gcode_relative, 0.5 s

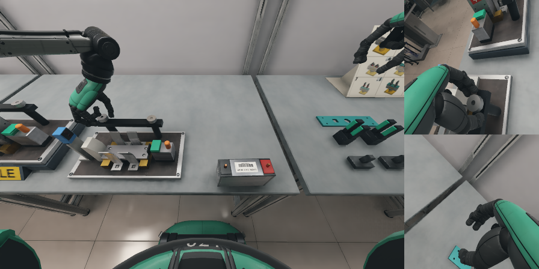R 496 -439 274, -1 -1 -100, 98 18 -1, 42, tips 15 18 124, 24 76 126, 6 75 125, -10 40 66, -22 39 59. L 449 328 121, 0 0 -100, 61 -79 0, 36, tips 15 -21 124, 24 -72 126, 6 -73 125, -10 -40 66, -21 -39 60. Base. Head 0 45. Camera 136 0 435, 61 0 -79, 0 -100 0

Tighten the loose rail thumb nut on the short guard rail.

T2 G91 G1 X0.0 Y0.0 Z0.0 A0.0 B0.0 C0.0 S25.3
T2 M100 (thumb) 0.2 -2.4 0.1
T2 M100 (index) 0.0 7.8 0.1
T2 M100 (middle) 0.1 8.0 0.0
